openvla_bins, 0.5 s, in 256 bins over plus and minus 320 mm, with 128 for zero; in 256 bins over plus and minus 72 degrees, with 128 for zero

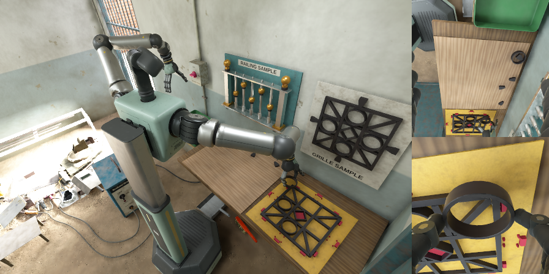R 482 244 1188, 23 86 45, 82 -43 39, 71, tips 0 -47 145, 23 79 145, 0 42 147, -23 83 143. L -188 -341 1357, 27 79 55, 73 -54 42, 126, tips 0 76 145, 23 -74 147, 0 -74 147, -23 -74 147. Base. Camera 1058, -10 -77 -63

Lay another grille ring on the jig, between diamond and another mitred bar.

150 152 99 137 169 162 114 128 128 128 128 128 128 128 128 128 128 128 128 128 128 128 128 128 128 255 128 128 128 128 128 128 128 128 128 128 128 128 128 128 128
